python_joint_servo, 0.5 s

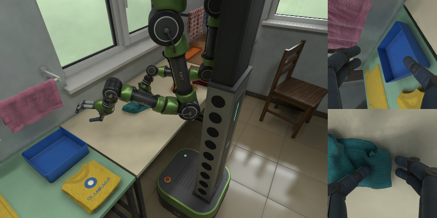R joints -24 -6 98 32 -66 126, 421 -11 165, 1 1 -100, -31 -95 -1, 39, tips 0 -27 144, 12 29 146, -12 29 146. L joints 38 -21 136 10 -92 1, 415 435 376, 78 45 -44, -29 -37 -88, 70, tips 0 44 146, 12 -44 147, -12 -43 147. Torso joints 658. Base. Camera -327 809 979, 46 -63 -62, -82 -57 -3
right.servo_j([-0.417, -0.097, 1.714, 0.554, -1.151, 2.191])
right.gripper.move(0.039)
right.move_thumb(0.000, -0.027, 0.144)
right.move_index(0.012, 0.029, 0.146)
right.move_middle(-0.012, 0.029, 0.146)
left.servo_j([0.661, -0.360, 2.381, 0.170, -1.613, 0.012])
left.gripper.move(0.070)
left.move_thumb(0.000, 0.044, 0.146)
left.move_index(0.012, -0.044, 0.147)
left.move_middle(-0.012, -0.043, 0.147)
torso.move(0.658)
base.move(0.000, 0.000, 0.000)

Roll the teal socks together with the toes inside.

right.servo_j([-0.425, -0.085, 1.698, 0.558, -1.148, 2.200])
right.gripper.move(0.027)
right.move_thumb(0.000, -0.023, 0.146)
right.move_index(0.012, 0.022, 0.147)
right.move_middle(-0.012, 0.023, 0.147)
left.move_thumb(0.000, 0.044, 0.145)
left.move_middle(-0.012, -0.044, 0.147)
